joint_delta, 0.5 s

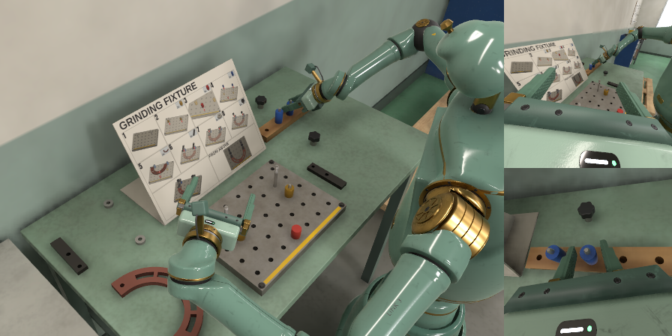R joints 97 62 -115 112 37 -57 -76, 584 -326 58, 77 -5 -64, -6 -100 0, 43. L joints 38 65 -15 91 -56 84 -105, 494 309 283, 23 -97 -7, -96 -22 -16, 110. Torso joints 305. Base. Camera 192 858 960, 29 -66 -70, -90 -43 3

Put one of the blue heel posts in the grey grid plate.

R511505501508516495490457 L499500501500500500500500 B500500500
